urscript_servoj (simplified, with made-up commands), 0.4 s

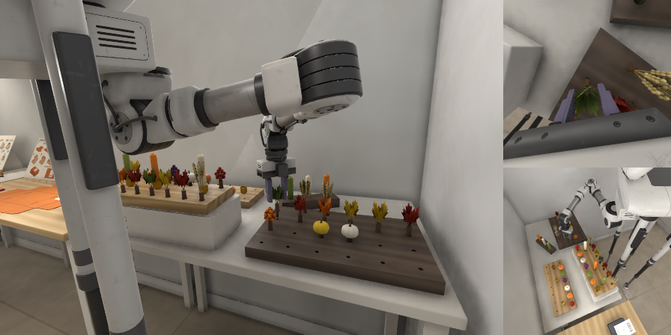R joints 69 101 -100 131 -88 75 -9, 604 -30 108, 1 1 -100, 94 -35 0, 39. Torso joints 677. Base. Camera 49 -531 382, 65 72 -23, 73 -68 -5
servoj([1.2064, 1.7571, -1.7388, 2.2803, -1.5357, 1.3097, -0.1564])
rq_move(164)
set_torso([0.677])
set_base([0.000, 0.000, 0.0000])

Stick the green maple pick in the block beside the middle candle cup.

servoj([1.0629, 1.7942, -1.6602, 2.2288, -1.4451, 1.3523, -0.0668])
rq_move(180)
